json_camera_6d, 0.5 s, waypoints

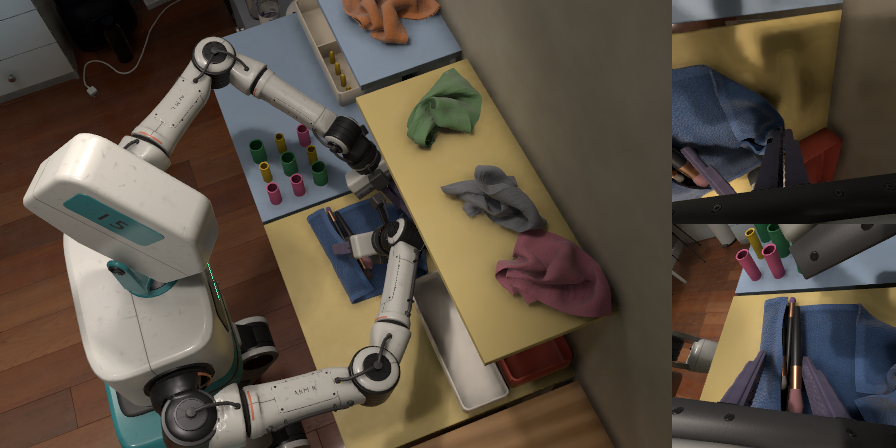R 31 51 1653, -42 10 90, 89 -18 43, 55. L 170 -30 1631, 60 59 54, 79 -54 -29, 4. Base. Camera 1515, -9 -47 -88
{"right": {"position": [0.031, 0.051, 1.653], "rotation": [-0.205, -0.979, 0.017, 0.886, -0.178, 0.427], "gripper": 0.055}, "left": {"position": [0.170, -0.030, 1.631], "rotation": [-0.121, -0.600, 0.791, 0.790, -0.541, -0.290], "gripper": 0.004}, "base": [0.000, 0.000, 0.000]}

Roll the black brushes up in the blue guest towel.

{"right": {"position": [0.033, 0.049, 1.652], "rotation": [-0.211, -0.977, 0.020, 0.890, -0.183, 0.417], "gripper": 0.067}, "left": {"position": [0.170, -0.030, 1.631], "rotation": [-0.119, -0.600, 0.791, 0.789, -0.541, -0.292], "gripper": 0.005}, "base": [0.000, 0.000, 0.000]}
